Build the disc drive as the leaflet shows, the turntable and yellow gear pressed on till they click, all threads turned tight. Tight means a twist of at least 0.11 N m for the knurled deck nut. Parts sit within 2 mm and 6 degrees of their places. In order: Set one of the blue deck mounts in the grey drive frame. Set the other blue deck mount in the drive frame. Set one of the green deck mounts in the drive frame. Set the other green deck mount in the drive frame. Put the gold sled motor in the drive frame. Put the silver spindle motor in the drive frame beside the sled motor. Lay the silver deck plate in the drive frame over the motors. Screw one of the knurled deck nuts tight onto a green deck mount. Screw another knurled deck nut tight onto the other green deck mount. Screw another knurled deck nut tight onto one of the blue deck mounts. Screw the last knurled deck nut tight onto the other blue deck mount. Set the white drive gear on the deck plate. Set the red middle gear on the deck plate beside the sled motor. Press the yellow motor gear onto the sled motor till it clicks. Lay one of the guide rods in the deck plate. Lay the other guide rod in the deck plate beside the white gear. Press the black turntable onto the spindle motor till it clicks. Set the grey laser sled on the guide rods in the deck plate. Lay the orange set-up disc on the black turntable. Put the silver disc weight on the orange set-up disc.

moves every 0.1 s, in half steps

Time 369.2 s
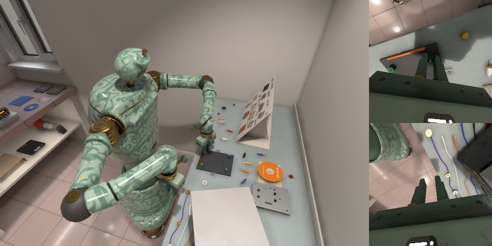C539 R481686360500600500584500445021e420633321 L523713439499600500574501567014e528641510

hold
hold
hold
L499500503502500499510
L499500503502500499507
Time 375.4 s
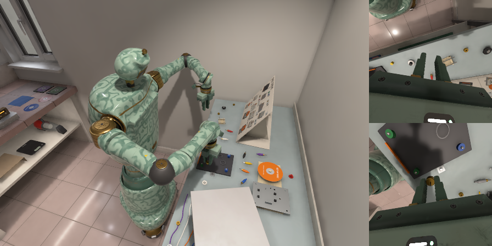C539 R525699410499600500584501445018e478641355 L528686507500600500574500567021e500629574

R572506584
R566512578
R559518568
R543528550
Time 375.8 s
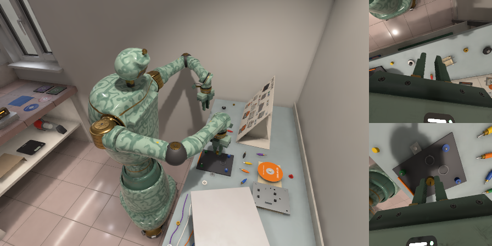C539 R538700425499600500584500445018e488641376 L528686507500600500574500567021e500629574

R527534532
R512524513
R505510503
hold
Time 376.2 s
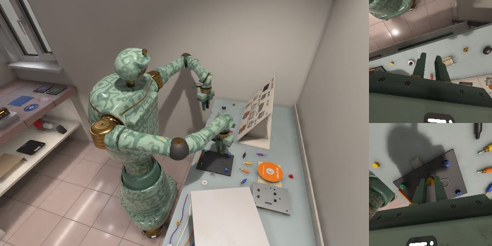C539 R543706431500600500584500445018e489644382 L528686507500600500575500567021e500629574

hold
R498506501
R497512499
R497516499
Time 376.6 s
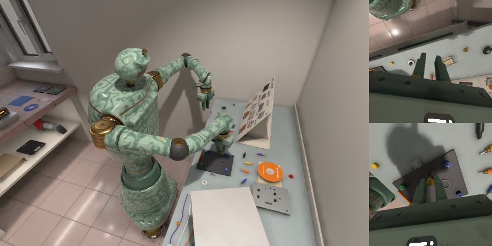C539 R543707431500600500584500445018e489645383 L528686507500600500574500567021e500629574

R500516500
R500516500
R500516500
R499514498
